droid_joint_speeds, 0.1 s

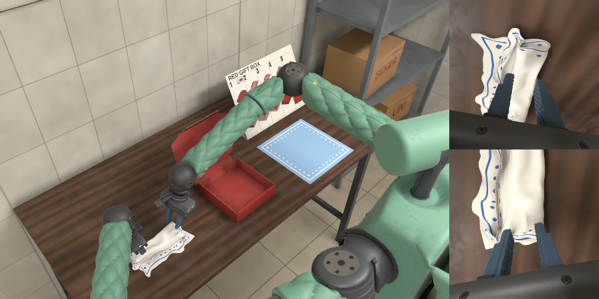R joints 101 2 -111 94 -84 54 -16, 680 294 62, 5 24 -97, 96 25 12, 29. L joints 74 76 -81 113 92 -74 -55, 678 441 63, 7 -24 -97, 100 -1 8, 27. Torso joints 609. Base. Camera -81 777 1214, 53 -51 -68, -70 -72 0

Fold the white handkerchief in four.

[-0.05, -0.04, 0.03, -0.17, 0.21, 0.09, 0.42, 0.74, 0.04, -0.14, -0.01, -0.10, 0.02, -0.22, 0.16, 0.72, 0.000, 0.000, 0.000, 0.00]
